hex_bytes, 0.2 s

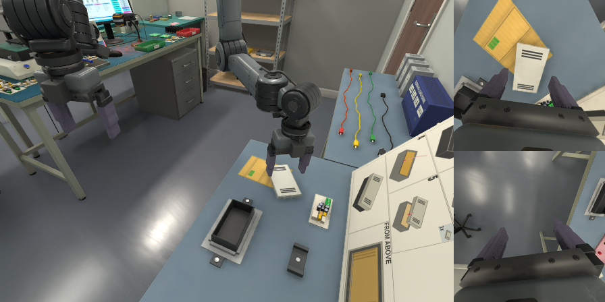R -285 263 405, 0 100 0, 98 0 -18, 94. L 168 439 470, 0 100 -1, 99 0 12, 84. Base. Camera 493, 0 62 78, 100 -1 0

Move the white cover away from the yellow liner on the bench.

8008008008008008000007FE7DF8FB8008008001B4800800800
